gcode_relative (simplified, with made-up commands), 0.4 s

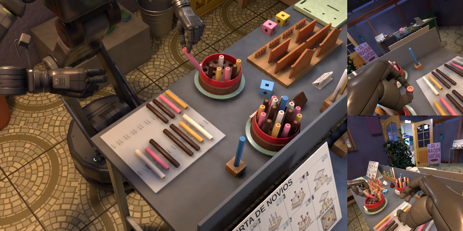R 411 -248 1157, -15 78 -61, 88 39 28, 24, tips 15 27 124, 23 66 126, 7 66 125, -10 40 66, -21 39 60. L 412 108 1032, 30 -28 -91, -93 11 -34, 4, tips 15 -30 124, 17 -54 125, 6 -45 63, -10 -43 56, -22 -42 51. Base. Camera 1104 -602 1932, -45 42 -79, 68 73 0

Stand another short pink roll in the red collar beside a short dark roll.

T1 G91 G1 X-0.2 Y0.4 Z0.2
T2 G91 G1 X9.5 Y46.0 Z30.3 A-13.7 B10.0 C13.4 S0.0
